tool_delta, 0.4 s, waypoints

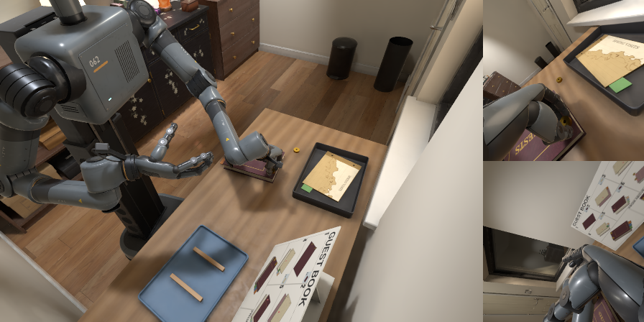R -149 449 482, 66 -21 72, 74 38 -56, 96, tips 17 -13 122, 29 106 123, 6 107 125, -18 107 121. L 77 766 659, -2 100 -3, -54 -4 -84, 18, tips 16 -30 124, 25 -64 125, 6 -64 126, -13 -40 67. Camera 812, -4 73 68, 100 5 0

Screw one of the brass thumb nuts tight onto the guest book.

R500500500 L500502501500500499482t506460479i498519491m500519488r500500495
